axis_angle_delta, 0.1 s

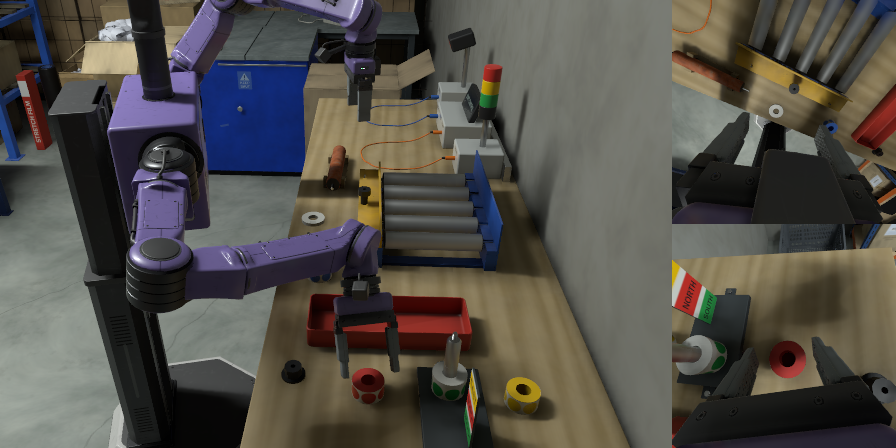R 378 -570 910, -2 -61 -79, -100 3 0, 75. L 490 3 1151, 0 0 -100, 0 -100 0, 94. Base. Camera 180 -1274 1649, 17 83 -53, 98 -20 0

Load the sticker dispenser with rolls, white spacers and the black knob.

right position: -0.1 0.0 -1.1; rotation: -0.64 0.68 -0.36 0.1
left position: 0.0 0.0 0.0
base: 0.0 0.0 0.0
